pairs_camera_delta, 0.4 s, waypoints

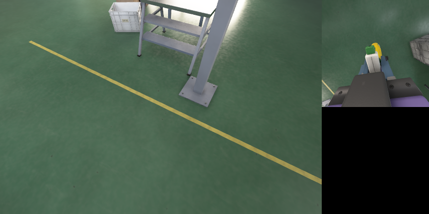R 280 1395 -532, 14 63 76, -73 59 -36, 32. Base. Camera 1442, -3 -53 -85

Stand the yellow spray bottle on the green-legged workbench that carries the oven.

position x=+0 y=-2 z=-1 rotation rx=+0.3 ry=+0.3 rz=+0.1 grip=-32 | base forward=+106 left=-33 turn_left=-0.8
